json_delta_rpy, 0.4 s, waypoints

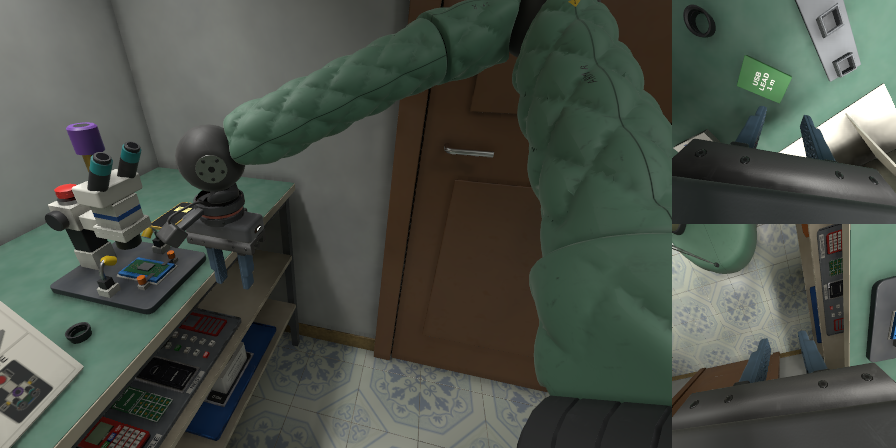R 576 -147 932, 0 1 -100, 77 64 1, 40. L 721 421 912, -1 0 -100, -14 -99 1, 49. Base. Camera 135 -49 1292, 70 -49 -52, -57 -82 1

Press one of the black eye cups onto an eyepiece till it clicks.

{"right": {"position": {"x": 0.0, "y": -0.2, "z": -0.2}}, "left": {"position": {"x": 63.4, "y": 84.0, "z": -36.5}, "rotation": {"roll": 0.0, "pitch": -0.5, "yaw": 33.8}}, "base": {"forward": -0.1, "left": 0.0, "turn_left": 0.0}}
